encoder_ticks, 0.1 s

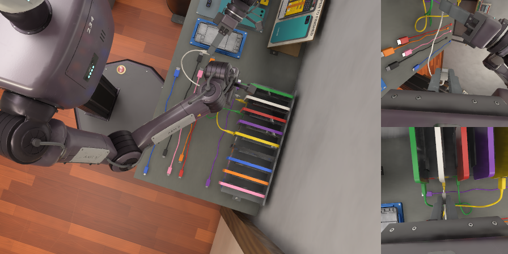R joints 30 -3 -54 72 -42 -78 94, 484 99 105, 31 0 -95, 2 -100 0, 7. L joints 42 58 -70 77 -71 47 88, 371 201 162, -27 -87 -41, 1 -42 91, 16. Torso joints 899. Base. Camera 429 -171 1334, -4 10 -99, 95 31 0
2392,2017,1436,2865,1571,1163,3115,7,2524,2702,1252,2922,1239,2588,3053,16,899,0,0,2048

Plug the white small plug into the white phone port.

2397,2018,1434,2859,1576,1170,3112,0,2524,2701,1252,2921,1239,2589,3052,0,899,0,0,2048
